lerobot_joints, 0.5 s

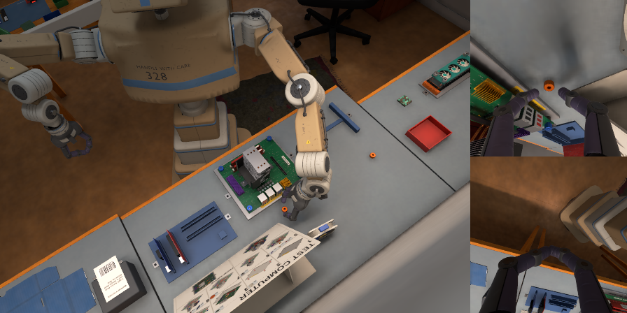R joints 141 50 -126 129 -75 25 27, 309 -331 990, 0 0 -100, -71 70 0, 0, tips 0 -4 139, 0 5 144. L joints 92 27 -121 41 -61 42 -67, 511 327 831, 0 -34 -94, 100 0 0, 31, tips 0 24 146, 0 -24 146. Torso joints 470. Base. Camera 850 221 1866, -47 -5 -88, 6 99 -8
{"right_j1.pos": 140.8, "right_j2.pos": 50.2, "right_j3.pos": -126.1, "right_j4.pos": 129.0, "right_j5.pos": -74.5, "right_j6.pos": 25.2, "right_j7.pos": 27.2, "right_grip.pos": 0, "right_thumb_x.pos": 0.0, "right_thumb_y.pos": -4.2, "right_thumb_z.pos": 139.0, "right_index_x.pos": 0.0, "right_index_y.pos": 5.2, "right_index_z.pos": 143.6, "left_j1.pos": 92.4, "left_j2.pos": 27.0, "left_j3.pos": -120.9, "left_j4.pos": 41.0, "left_j5.pos": -61.1, "left_j6.pos": 41.9, "left_j7.pos": -67.4, "left_grip.pos": 25, "left_thumb_x.pos": 0.0, "left_thumb_y.pos": 24.0, "left_thumb_z.pos": 145.7, "left_index_x.pos": 0.0, "left_index_y.pos": -23.6, "left_index_z.pos": 146.5, "t1.pos": 469.7, "forward.pos": 0.0, "left.pos": 0.0, "turn_left.pos": 0.0}

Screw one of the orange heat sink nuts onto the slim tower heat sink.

{"right_j1.pos": 140.8, "right_j2.pos": 50.2, "right_j3.pos": -126.1, "right_j4.pos": 129.0, "right_j5.pos": -74.5, "right_j6.pos": 25.2, "right_j7.pos": 27.3, "right_grip.pos": 0, "right_thumb_x.pos": 0.0, "right_thumb_y.pos": -0.2, "right_thumb_z.pos": 139.1, "right_index_x.pos": 0.0, "right_index_y.pos": -6.2, "right_index_z.pos": 139.3, "left_j1.pos": 90.4, "left_j2.pos": 26.0, "left_j3.pos": -121.8, "left_j4.pos": 38.8, "left_j5.pos": -59.1, "left_j6.pos": 42.6, "left_j7.pos": -67.4, "left_grip.pos": 25, "left_thumb_x.pos": 0.0, "left_thumb_y.pos": 24.0, "left_thumb_z.pos": 145.6, "left_index_x.pos": 0.0, "left_index_y.pos": -24.0, "left_index_z.pos": 146.5, "t1.pos": 469.7, "forward.pos": -0.1, "left.pos": -0.1, "turn_left.pos": 0.0}
